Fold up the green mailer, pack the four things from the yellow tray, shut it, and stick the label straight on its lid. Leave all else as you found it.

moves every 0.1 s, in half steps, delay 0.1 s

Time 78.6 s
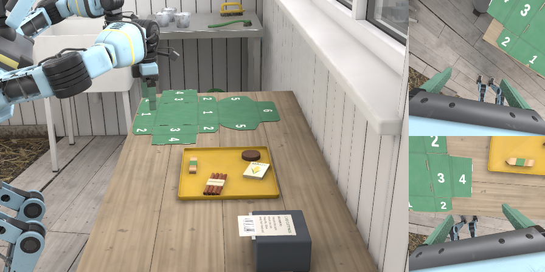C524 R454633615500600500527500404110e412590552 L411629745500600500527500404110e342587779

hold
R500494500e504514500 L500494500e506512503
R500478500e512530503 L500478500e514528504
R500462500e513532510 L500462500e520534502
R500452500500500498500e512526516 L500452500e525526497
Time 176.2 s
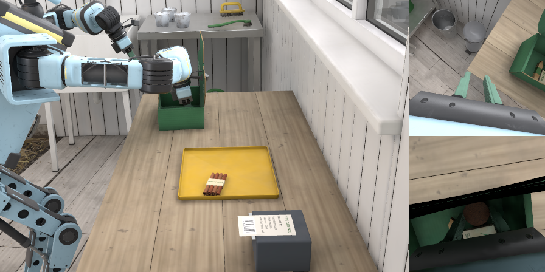C524 R485668669522597501506500400054e462605593 L430638741543589515532500405030e349597784

hold
hold
hold
R500500498
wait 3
R500500500500500500508
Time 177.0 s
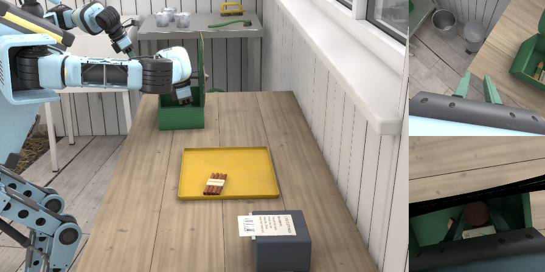C524 R485668669522597501506500400054e462605593 L430638741543589515532500405030e349597784

hold
hold
hold
R500470500
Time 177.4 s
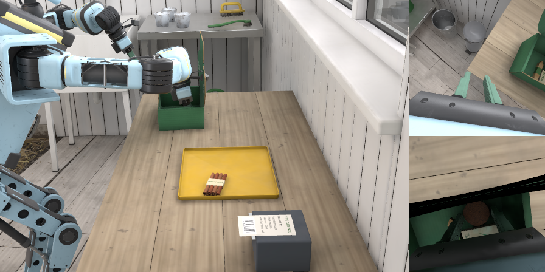C524 R485668669522597501506500400062e462605593 L430638741543589515532500405030e349597784

R500416500
R499378494e500442486
R496372481e498438482
R488398448500496500500e492450445
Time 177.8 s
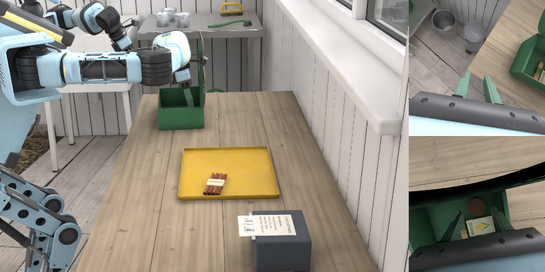C524 R484646667523597501506500400062e462594590 L430638741543589515532500405030e348597784

R475446400500486500500
R471478368500476500500
R468492357500464502500
R472494358498458502500
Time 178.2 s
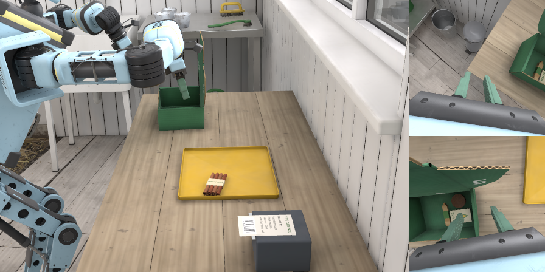C524 R478638642522597506523500403062e455592564 L430638741543589515532500405030e348597784

R481496357498454502500
R495498356500454502500
R507500358500454500500
R520504361498456500500
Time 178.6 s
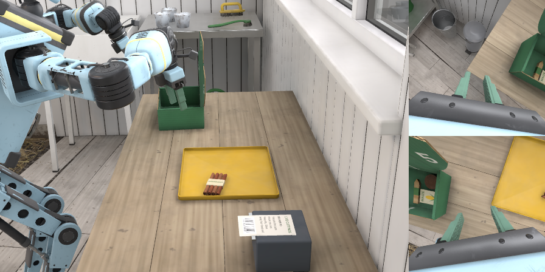C524 R476637611519597513554500416062e435595535 L430638741543589515532500405030e348597784

R532504367498456500500
R543506374500454502500e433510454
R550508381500454500500e455510471
R552510387498454500500e474506483
